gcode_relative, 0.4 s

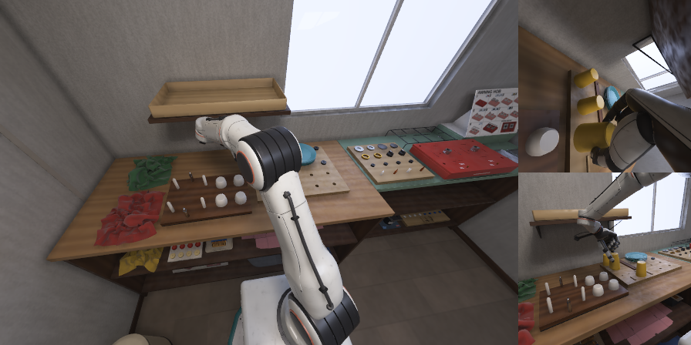R 671 93 1012, -24 -35 -91, 75 -66 5, 34, tips 22 28 176, 21 103 178, 9 64 89, -15 61 79, -31 59 72. Base. Head -8 45. Camera 23 146 1590, 70 -10 -70, -14 -99 0

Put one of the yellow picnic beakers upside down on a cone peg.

G91 G1 X8.9 Y64.7 Z-16.5 A0.0 B-0.2 C1.5 S19.0
